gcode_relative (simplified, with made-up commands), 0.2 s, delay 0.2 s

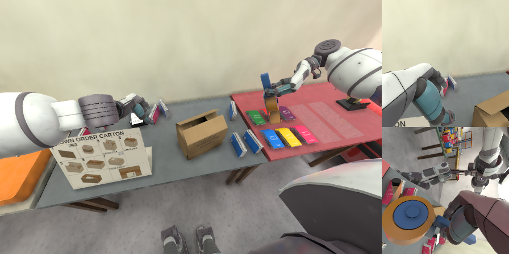R 562 -553 364, 46 62 -64, -80 60 0, 16, tips 21 40 152, 29 76 154, 5 76 153. L 579 70 332, 14 -41 -90, -98 -16 -8, 69, tips 21 -13 153, 30 -103 154, 6 -103 154. Base. Head -14 52. Camera 119 -20 770, 60 -15 -78, -25 -97 0

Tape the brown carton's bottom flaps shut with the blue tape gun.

T1 G91 G1 X0.0 Y0.0 Z0.0 A0.0 B0.0 C0.0 S0.8
T2 G91 G1 X0.0 Y0.0 Z0.0 A0.0 B0.0 C0.0 S69.4
M100 (base) -11.7 4.8 -5.5
